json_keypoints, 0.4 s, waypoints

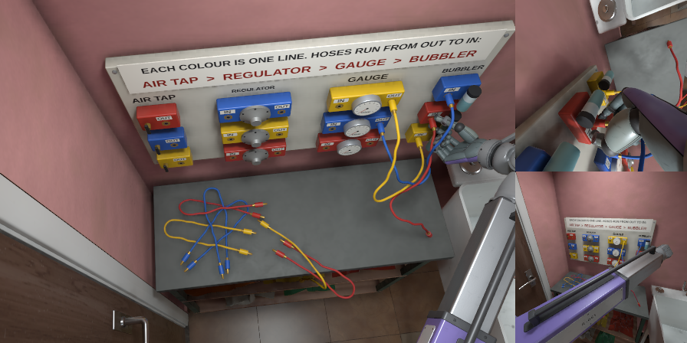R 739 -407 344, 89 46 0, 0 0 -100, 5, tips 15 32 121, 15 70 123, 7 34 80, -8 29 72, -18 31 66. Base. Camera 327 128 1277, 38 -9 -92, -24 -97 0
{"arm": {"points": [632.6, -461.6, 344.2, 739.3, -406.6, 356.2, 739.2, -406.6, 331.2], "thumb": [15.1, 32.2, 121.4], "index": [14.8, 70.2, 123.1], "middle": [6.7, 34.4, 80.5], "ring": [-8.3, 28.6, 72.5], "little": [-18.1, 31.0, 66.3]}, "base": [0.0, 0.0, 0.000]}

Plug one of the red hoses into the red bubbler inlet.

{"arm": {"points": [616.0, -466.9, 333.5, 717.0, -402.1, 345.9, 717.0, -402.2, 320.5], "thumb": [15.1, 29.2, 121.4], "index": [14.9, 65.0, 122.2], "middle": [6.7, 36.1, 85.3], "ring": [-9.3, 33.9, 82.4], "little": [-18.2, 32.5, 70.9]}, "base": [-0.3, 0.4, 0.000]}
